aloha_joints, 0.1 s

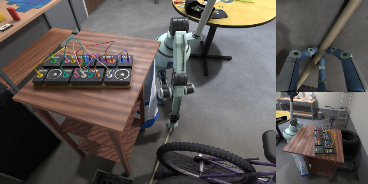R joints 9 114 40 10 12 -73, 359 -76 16, 0 0 -100, 57 82 0, 26, tips 0 -22 147, 16 10 147, -19 11 147. Torso joints 15. Base. Camera 1029 -449 1478, -63 7 -77, 17 98 -5
[0.150, 1.993, 0.695, 0.176, 0.216, -1.279, 0.18, 0.000, -0.022, 0.147, 0.016, 0.010, 0.147, -0.019, 0.011, 0.147, 0.015, 0.000, 0.000, 0.000]

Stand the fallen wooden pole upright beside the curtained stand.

[0.150, 1.997, 0.690, 0.173, 0.221, -1.276, 0.15, 0.000, -0.020, 0.146, 0.015, 0.009, 0.146, -0.017, 0.010, 0.146, 0.015, 0.000, 0.000, 0.000]
